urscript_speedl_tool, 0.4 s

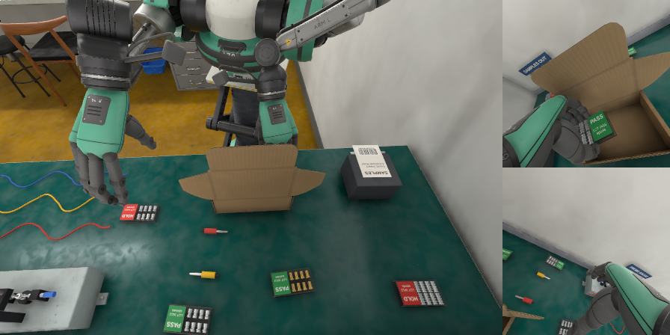R -203 328 231, 0 100 0, -20 0 -98, 96, tips 15 -12 123, 21 106 124, 4 106 125, -13 107 122, -28 104 102. L 32 447 358, -7 100 6, -29 -8 95, 47, tips 15 -12 124, 21 -74 125, 4 -75 125, -12 -76 122, -28 -71 109. Base. Camera 606, -1 81 58, 100 1 0

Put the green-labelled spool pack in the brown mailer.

speedl(in_tool([0.000, 0.000, 0.000, 0.00, 0.00, 0.00]), a=5) # right
rq_move(0) # right
set_thumb([0.000, 0.000, 0.000]) # right
set_index([0.000, 0.000, 0.000]) # right
set_middle([0.000, 0.000, 0.000]) # right
set_ring([0.000, 0.000, 0.000]) # right
set_little([0.000, 0.000, 0.000]) # right
speedl(in_tool([0.068, -0.001, 0.113, 0.15, 0.06, 0.01]), a=5) # left
rq_move(168) # left
set_thumb([0.000, 0.000, 0.000]) # left
set_index([0.000, 0.000, 0.000]) # left
set_middle([0.000, 0.000, 0.000]) # left
set_ring([0.000, 0.000, 0.000]) # left
set_little([0.000, 0.000, 0.000]) # left
set_base([0.000, 0.000, 0.000])
